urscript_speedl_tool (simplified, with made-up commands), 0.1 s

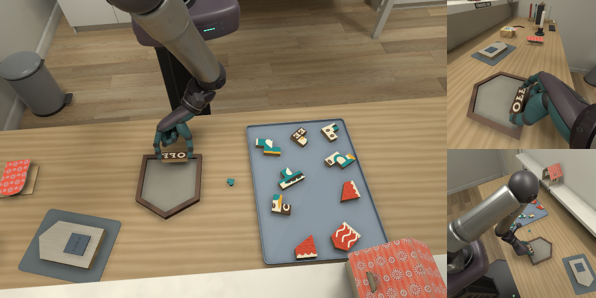R -164 698 452, 1 83 -55, -100 0 -1, 45, tips 15 5 125, 15 86 126, 6 45 62, -10 43 56, -22 42 51. Base. Camera 750, -3 83 55, 100 4 0

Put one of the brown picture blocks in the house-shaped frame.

speedl(in_tool([0.000, 0.000, 0.000, 0.00, 0.00, 0.00]), a=5)
rq_move(175)
set_thumb([0.000, 0.000, 0.000])
set_index([0.000, 0.000, 0.000])
set_middle([0.000, 0.000, 0.000])
set_ring([0.000, 0.000, 0.000])
set_little([0.000, 0.000, 0.000])
set_base([0.000, 0.000, 0.00])
